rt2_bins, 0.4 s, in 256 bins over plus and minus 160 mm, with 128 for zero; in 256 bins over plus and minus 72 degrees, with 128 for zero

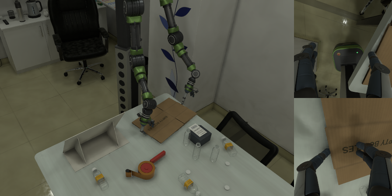R 363 -469 777, 5 25 -97, 19 95 26, 65, tips 0 -41 146, 12 41 147, -12 41 147. L 464 39 765, 0 0 -100, -19 -98 0, 126, tips 0 75 145, 12 -74 147, -12 -74 147. Base. Camera 1015 -1629 2131, -39 68 -62, 86 51 2

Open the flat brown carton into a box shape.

0 128 138 128 128 127 126 121 128 127 128 128 128 128 128 128 128 132 127 127 129 128 126 0 128 128 128 128 128 128 128 128 128 128 128 128
